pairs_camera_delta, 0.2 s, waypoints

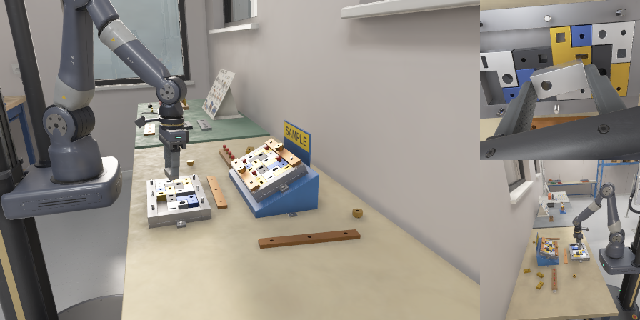R -198 24 1040, -6 95 30, -46 -30 84, 55. Base. Camera 457, -3 -95 -32

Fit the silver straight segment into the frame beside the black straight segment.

position x=-26 y=+43 z=-36 rotation rx=-1.2 ry=+10.5 rz=+4.4 grip=-10 | base forward=+0 left=+0 turn_left=+0.0
